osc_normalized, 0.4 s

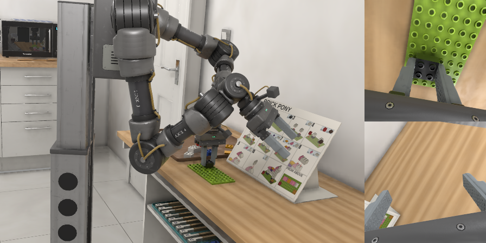R 502 -346 251, 75 -22 -63, -42 -89 -19, 110. L 366 118 30, 0 0 -100, -93 -37 0, 30. Base. Camera 112 -1443 566, 9 97 -24, 99 -7 7

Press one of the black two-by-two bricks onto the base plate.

[0.000, 0.000, 0.000, 0.000, 0.000, 0.000, -1.00, 0.000, -0.001, -0.067, 0.000, 0.000, 0.000, 1.00, 0.000, 0.000, 0.000]
